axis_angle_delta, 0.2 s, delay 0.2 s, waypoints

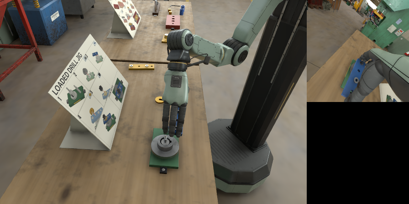R 668 171 114, 0 0 -100, 61 79 0, 115, tips 20 -21 143, 27 136 144, 6 136 146, -16 125 146. Base. Camera 1001 608 649, -36 -67 -65, -88 47 0

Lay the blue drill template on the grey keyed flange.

position: 6.0 2.6 -0.3; rotation: 0.19 -0.18 0.96 4.0; thumb: -0.2 0.9 0.2; index: 0.0 -1.4 0.5; middle: 0.0 -1.1 0.2; ring: 0.0 0.0 0.0
base: 0.1 0.0 0.0
